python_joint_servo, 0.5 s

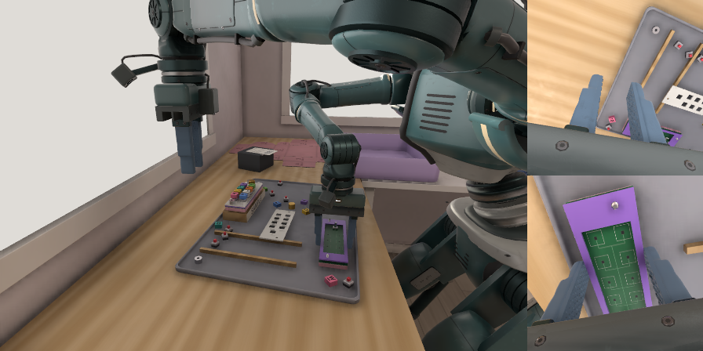R joints 85 6 -106 111 -100 75 23, 288 45 35, -2 1 -100, 99 -11 -2, 57. L joints 109 33 -101 76 -75 94 -138, 542 197 255, 0 0 -100, 0 -100 0, 26. Torso joints 337. Base. Camera 376 629 390, 11 -94 -33, -99 -12 0
right.servo_j([1.479, 0.102, -1.855, 1.936, -1.751, 1.315, 0.409])
right.gripper.move(0.057)
left.servo_j([1.905, 0.575, -1.758, 1.324, -1.301, 1.644, -2.408])
left.gripper.move(0.026)
torso.move(0.337)
base.move(0.000, 0.000, 0.000)

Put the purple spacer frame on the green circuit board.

right.servo_j([1.469, 0.100, -1.863, 1.926, -1.760, 1.309, 0.406])
right.gripper.move(0.067)
